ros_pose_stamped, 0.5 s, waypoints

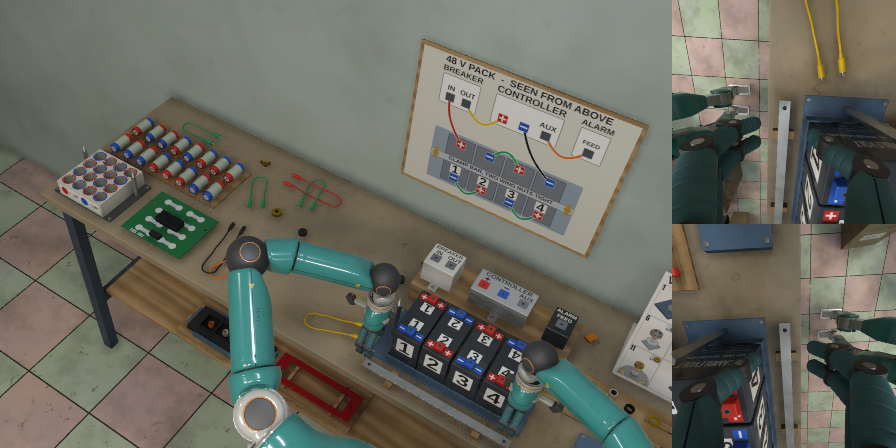R 449 -182 132, 0 -1 -100, -100 0 0, 50, tips 0 -34 146, 12 33 146, -12 33 147. L 448 181 127, -1 0 -100, 100 0 -1, 49, tips 0 33 145, 12 -33 146, -12 -33 147. Base. Camera -488 -217 1603, 60 34 -73, 54 -84 5
right_pose: {position: {x: 0.4495, y: -0.1822, z: 0.1321}, orientation: {x: 0.707, y: -0.707, z: 0.002, w: 0.002}}
right_gripper: {position: 0.0498}
right_thumb: {thumb_x: 0.0000, thumb_y: -0.0339, thumb_z: 0.1457}
right_index: {index_x: 0.0115, index_y: 0.0329, index_z: 0.1465}
right_middle: {middle_x: -0.0115, middle_y: 0.0330, middle_z: 0.1466}
left_pose: {position: {x: 0.4478, y: 0.1812, z: 0.1268}, orientation: {x: -0.706, y: -0.708, z: 0.001, w: 0.004}}
left_gripper: {position: 0.0494}
left_thumb: {thumb_x: 0.0000, thumb_y: 0.0334, thumb_z: 0.1450}
left_index: {index_x: 0.0115, index_y: -0.0330, index_z: 0.1461}
left_middle: {middle_x: -0.0115, middle_y: -0.0332, middle_z: 0.1468}
base: {forward: 0.0000, left: 0.0000, turn_left: 0.000}

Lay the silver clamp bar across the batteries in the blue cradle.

right_pose: {position: {x: 0.4492, y: -0.1845, z: 0.0715}, orientation: {x: 0.708, y: -0.707, z: 0.002, w: 0.000}}
right_gripper: {position: 0.0499}
right_thumb: {thumb_x: 0.0000, thumb_y: -0.0337, thumb_z: 0.1458}
right_index: {index_x: 0.0115, index_y: 0.0333, index_z: 0.1465}
right_middle: {middle_x: -0.0115, middle_y: 0.0334, middle_z: 0.1463}
left_pose: {position: {x: 0.4463, y: 0.1796, z: 0.0674}, orientation: {x: -0.706, y: -0.708, z: 0.000, w: 0.003}}
left_gripper: {position: 0.0498}
left_thumb: {thumb_x: 0.0000, thumb_y: 0.0337, thumb_z: 0.1451}
left_index: {index_x: 0.0115, index_y: -0.0333, index_z: 0.1461}
left_middle: {middle_x: -0.0115, middle_y: -0.0334, middle_z: 0.1460}
base: {forward: 0.0001, left: 0.0000, turn_left: 0.000}
